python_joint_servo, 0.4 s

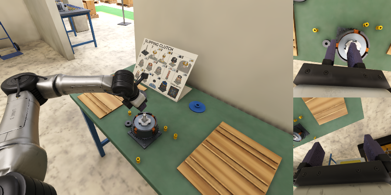R joints 129 7 -104 66 -52 99 -123, 534 1 437, 0 0 -100, 0 -100 0, 94. L joints 100 93 -98 125 -109 76 48, 416 486 167, 40 13 -91, 24 -97 -3, 29. Torso joints 305. Base. Camera 204 72 613, 39 65 -65, 86 -52 0
right.servo_j([2.247, 0.127, -1.819, 1.149, -0.902, 1.720, -2.153])
right.gripper.move(0.094)
left.servo_j([1.753, 1.619, -1.712, 2.178, -1.895, 1.330, 0.835])
left.gripper.move(0.029)
torso.move(0.305)
base.move(0.000, 0.000, 0.000)

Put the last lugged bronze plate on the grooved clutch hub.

left.servo_j([1.901, 1.670, -1.835, 2.112, -1.948, 1.322, 0.878])
